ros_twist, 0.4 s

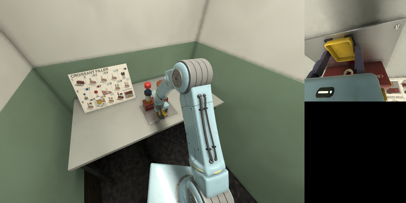R 502 186 28, 0 -1 -100, -50 87 -1, 66. Base. Head 5 45. Camera 21 191 646, 70 6 -71, 8 -100 0

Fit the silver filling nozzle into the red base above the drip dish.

twist: {linear: {x: -0.002, y: 0.001, z: 0.007}, angular: {x: 0.00, y: 0.00, z: 0.00}}
gripper: {position: 0.066}
cmd_vel: {linear: {x: 0.000, y: 0.000}, angular: {z: 0.000}}
head: {pan: 0.00, tilt: 0.00}
